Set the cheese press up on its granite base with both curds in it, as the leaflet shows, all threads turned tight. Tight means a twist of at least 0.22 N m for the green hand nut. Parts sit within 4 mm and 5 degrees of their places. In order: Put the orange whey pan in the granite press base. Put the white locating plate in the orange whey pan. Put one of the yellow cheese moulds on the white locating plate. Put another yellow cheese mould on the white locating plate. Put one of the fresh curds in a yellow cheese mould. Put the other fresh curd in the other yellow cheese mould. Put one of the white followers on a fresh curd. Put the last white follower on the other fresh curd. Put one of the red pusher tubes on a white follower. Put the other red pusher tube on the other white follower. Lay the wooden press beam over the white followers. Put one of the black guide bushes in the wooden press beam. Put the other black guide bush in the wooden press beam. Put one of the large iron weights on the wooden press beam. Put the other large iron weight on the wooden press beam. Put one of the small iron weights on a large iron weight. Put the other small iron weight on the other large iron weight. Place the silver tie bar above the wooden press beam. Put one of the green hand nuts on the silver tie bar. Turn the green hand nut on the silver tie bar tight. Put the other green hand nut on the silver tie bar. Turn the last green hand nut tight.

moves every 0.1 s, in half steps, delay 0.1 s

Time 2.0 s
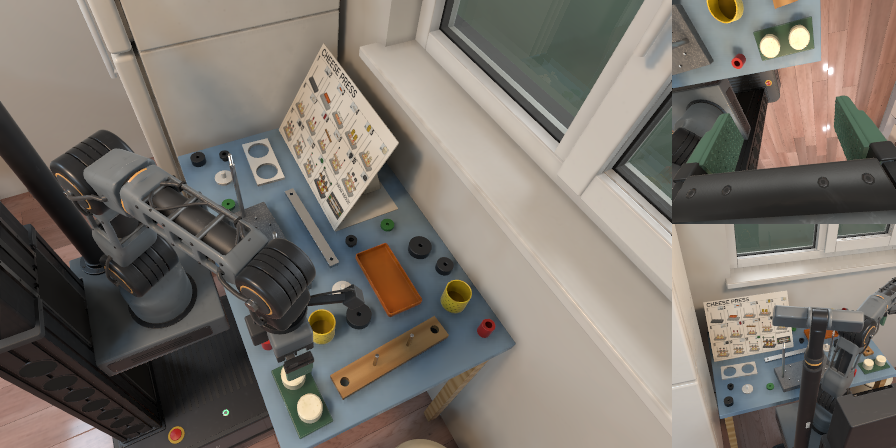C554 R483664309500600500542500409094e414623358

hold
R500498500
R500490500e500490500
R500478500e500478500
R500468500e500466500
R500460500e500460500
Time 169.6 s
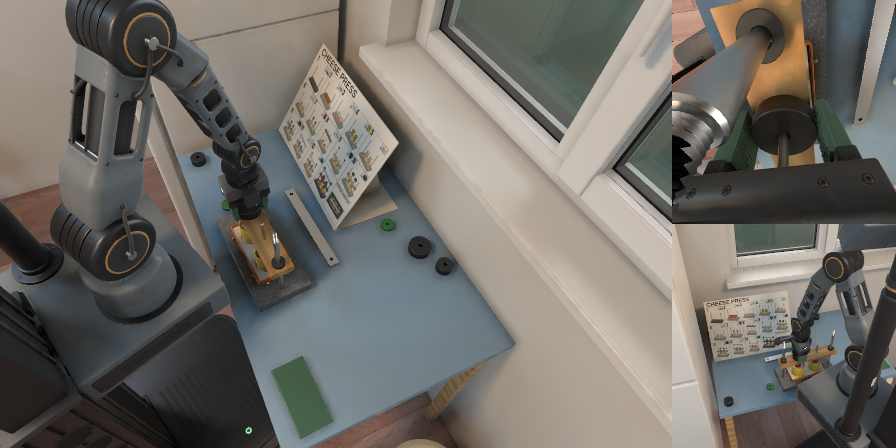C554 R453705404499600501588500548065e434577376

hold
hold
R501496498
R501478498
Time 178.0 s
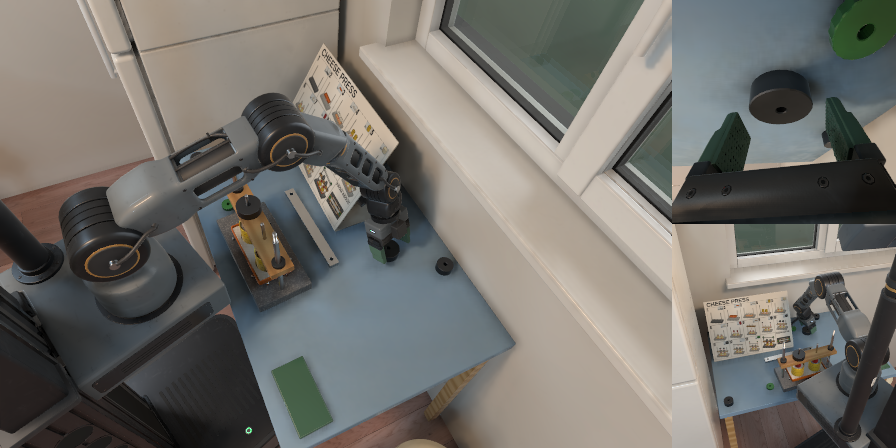C554 R539735396524594476572500569078e478624381

R500512500
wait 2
R500500500500500500460
R500500500500500500460
R500500500500500500460
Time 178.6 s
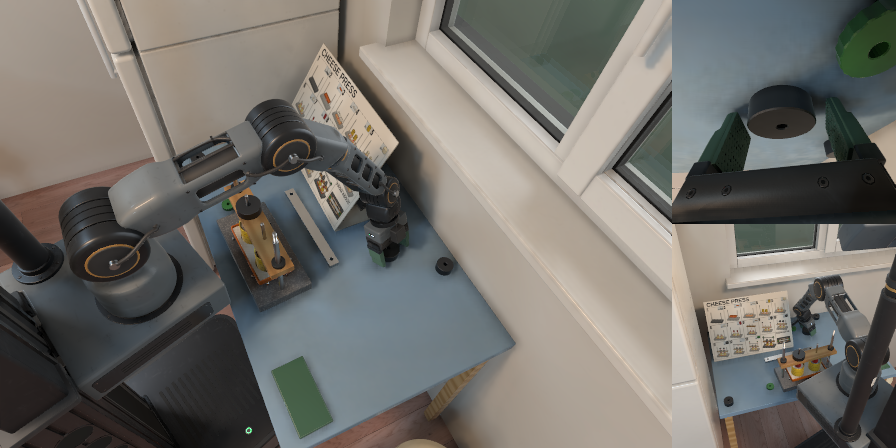C554 R539738396524594476572500570078e478627381

hold
R500500500500500500460
R500500500500500500460
R500500500500500500490
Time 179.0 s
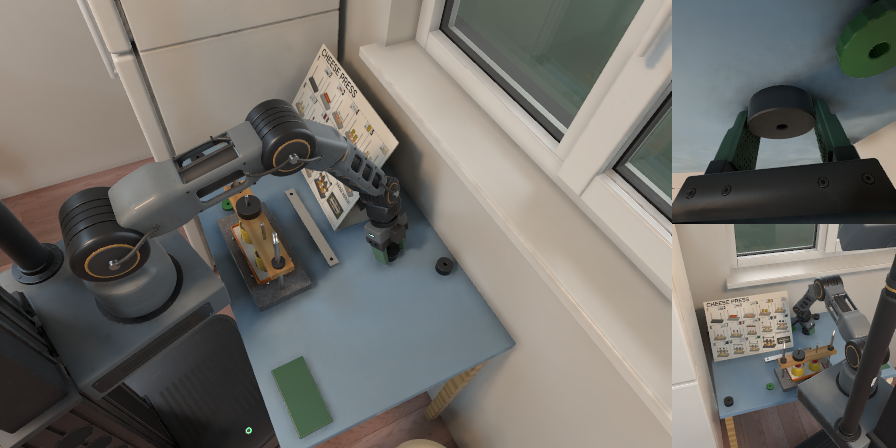C554 R539738396524594476572500570054e478627381

R500500500500500500490
R500498500500500500490
R500482500
R498458499
R492426498500502500500
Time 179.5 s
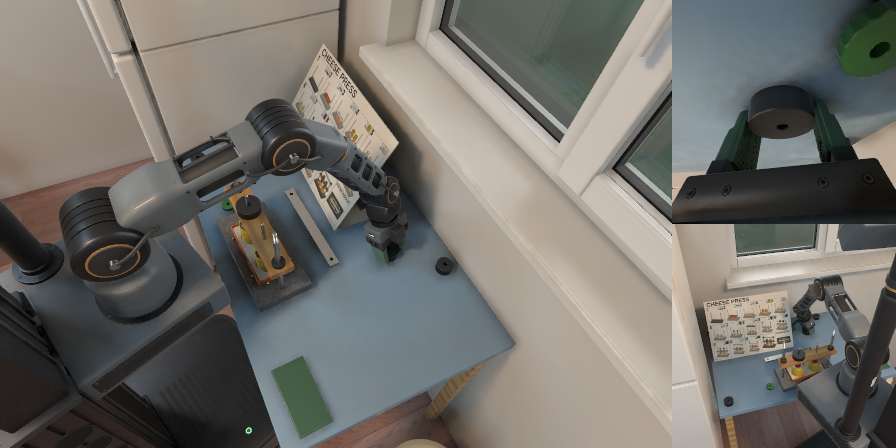C554 R539737396524594475572500570054e478626381

R483402497500506500500
R471394495500510500500
R457398491500510500500
R443406486499510502500
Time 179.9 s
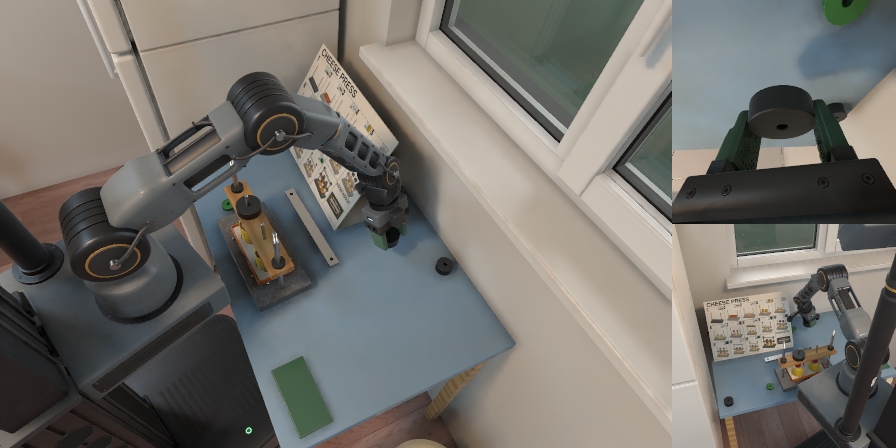C554 R536719395523594475574499567054e473610379

R433412485499512502500
R422422483500514500500
R413430483500512500500
R407440482499512502500
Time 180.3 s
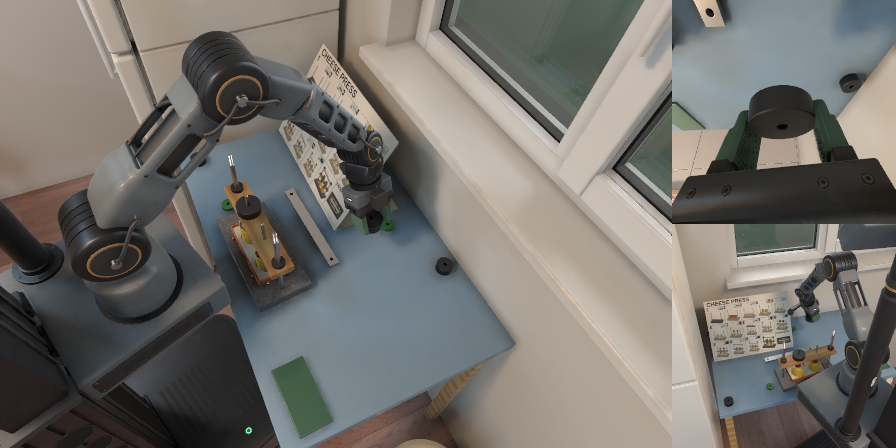C554 R520699392521594473580499559054e457588374

R403448480499512502500
R399456479499512502500
R395460479499512502500
R394468481500510500500
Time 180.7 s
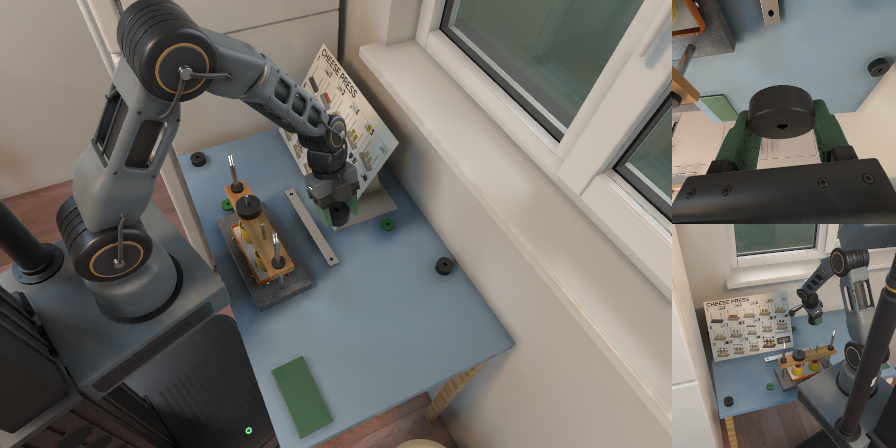C554 R499688388518594471585500553054e442577368

R394474481500508500500
R394482481
R394490484
R415500488
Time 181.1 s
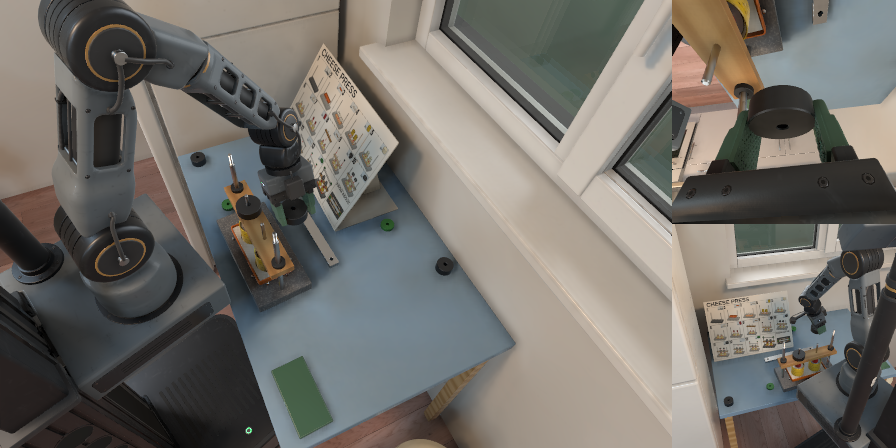C554 R479684384518594470587499549054e430571362

R438508492
R466508495
hold
hold
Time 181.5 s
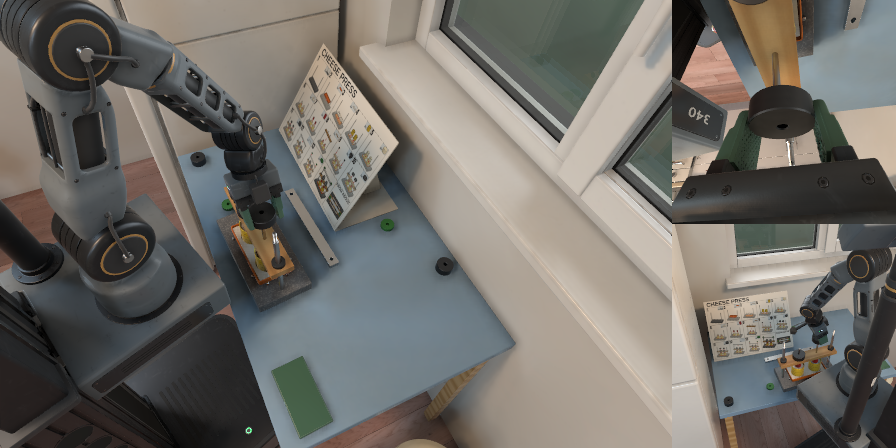C554 R466685382517594470587499549054e424569359

hold
R499512502503500502500
R499524502
R499526502
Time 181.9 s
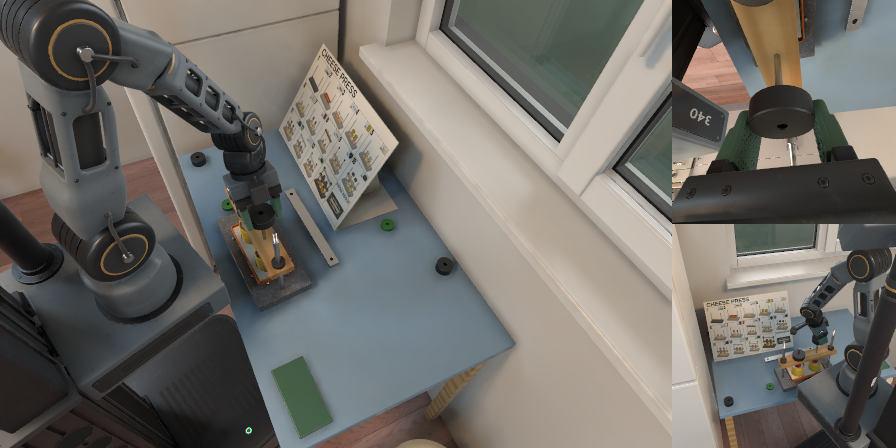C554 R466686382516594471587500549054e424569360

R499524502502500501500
R497532501
R500540500
R500544500
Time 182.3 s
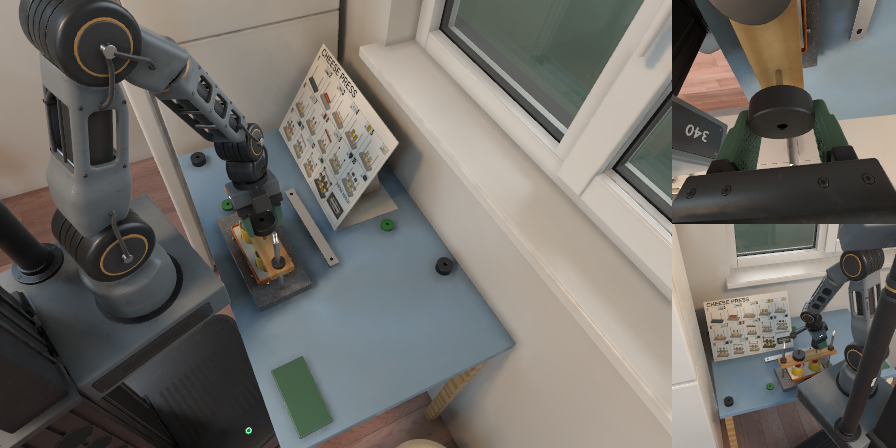C554 R465692382516595472587500548054e429571365

R500542500
R500532500
R500520500
R500508500
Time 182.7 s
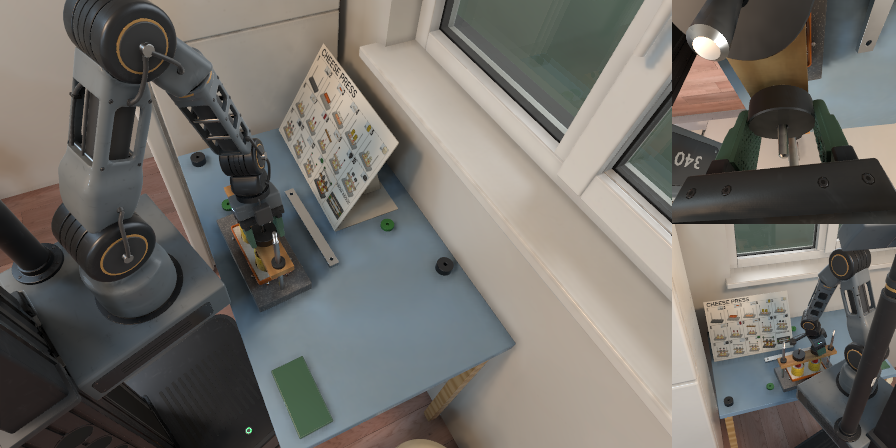C554 R465702382515595472587500549054e436576372

hold
hold
R500500500500500500515
hold
hold
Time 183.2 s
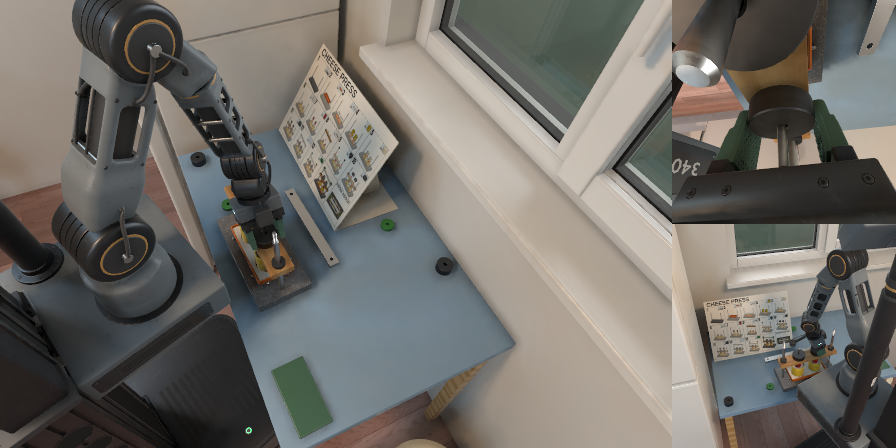C554 R465703382516595472587500549054e437576373

hold
hold
hold
R498496499
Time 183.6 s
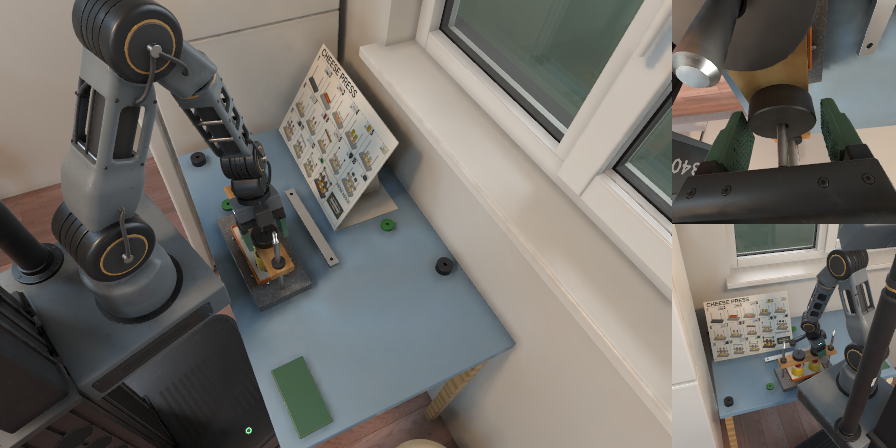C554 R465703382516595472587500549069e437576373

R498480499
R497458501
R484438504
R465428510
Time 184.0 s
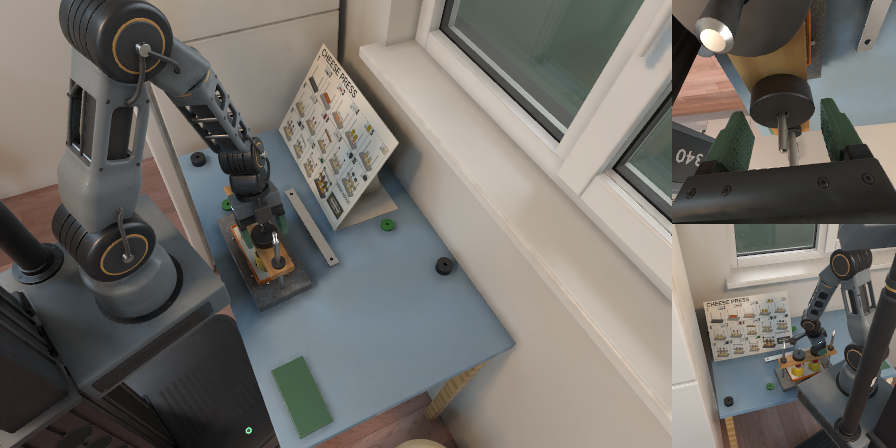C554 R465699382516595472587500549069e433574369

R441434522
R423448534
R415460548501504503500
R414468557502510504500
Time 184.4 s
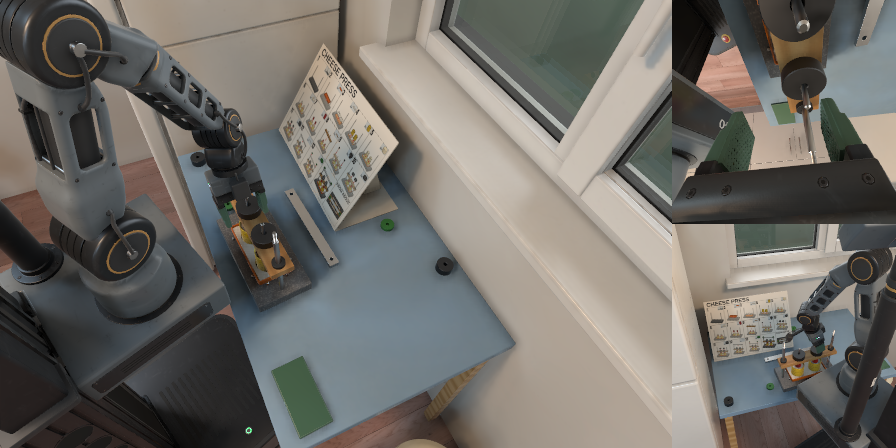C554 R454685387516595472587499549069e419568359

R418476566504516505500
R422484573507522504500
R427488580507526504500
R430492587509528505500
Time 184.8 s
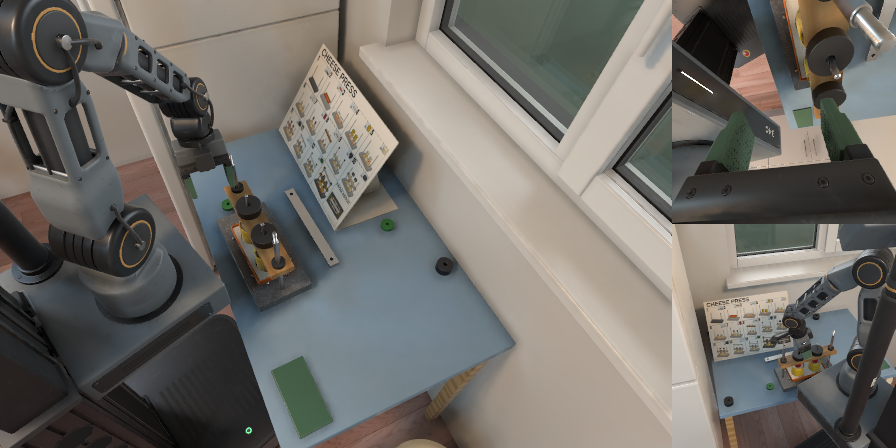C554 R436679400512596474592499539069e415568359

R437498591509530505500
R440502593510532503500
R446506596510532503500
R448512599511532501500
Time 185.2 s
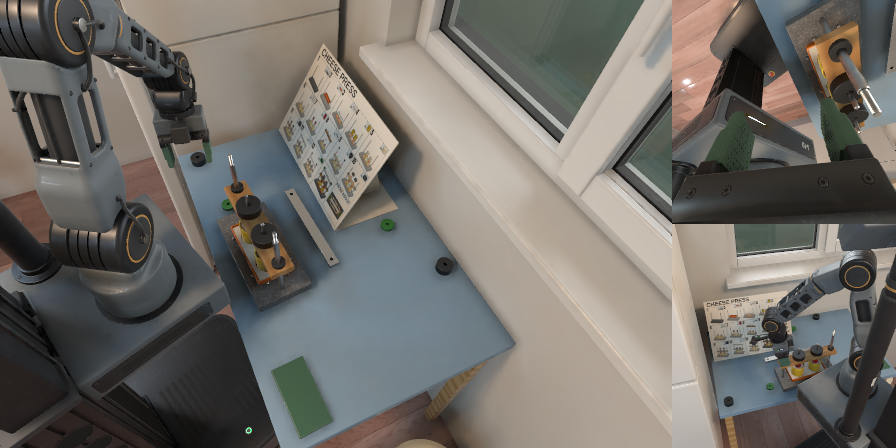C554 R423678419505597478598499519069e414570369

R454520601511532501500
R459526601511532501500
R464536599512534500500
R468544597512534500500
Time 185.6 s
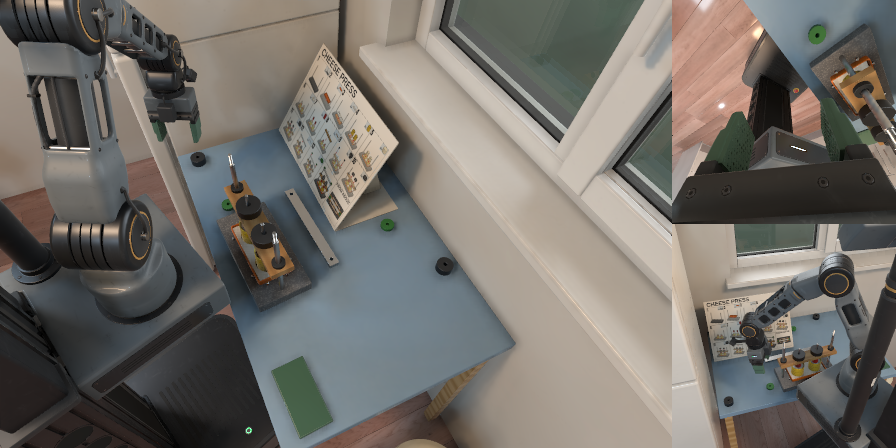C554 R411683442499599485600500492069e411579387

R474554591512532500500
R477566588513532498500
R481578579511530497500
R486586568509528496500
